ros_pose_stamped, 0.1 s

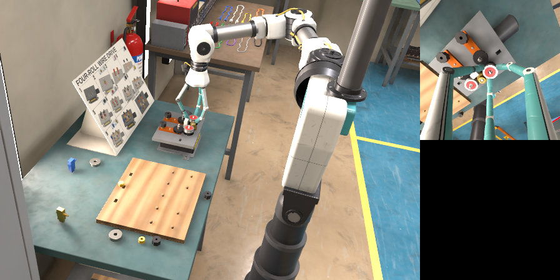R 425 -381 105, 0 0 -100, -89 -45 0, 30, tips 0 -21 199, 19 11 199, -19 11 199. Camera 85 879 918, 17 -80 -57, -95 -29 12
pose: {position: {x: 0.4250, y: -0.3806, z: 0.1052}, orientation: {x: 0.851, y: -0.525, z: -0.001, w: 0.002}}
gripper: {position: 0.0304}
thumb: {thumb_x: 0.0000, thumb_y: -0.0209, thumb_z: 0.1987}
index: {index_x: 0.0190, index_y: 0.0111, index_z: 0.1992}
middle: {middle_x: -0.0191, middle_y: 0.0107, middle_z: 0.1986}

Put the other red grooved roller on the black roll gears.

pose: {position: {x: 0.4245, y: -0.3805, z: 0.1007}, orientation: {x: 0.851, y: -0.525, z: -0.001, w: 0.002}}
gripper: {position: 0.0154}
thumb: {thumb_x: 0.0000, thumb_y: -0.0079, thumb_z: 0.1949}
index: {index_x: 0.0019, index_y: 0.0002, index_z: 0.1932}
middle: {middle_x: -0.0024, middle_y: 0.0010, middle_z: 0.1928}
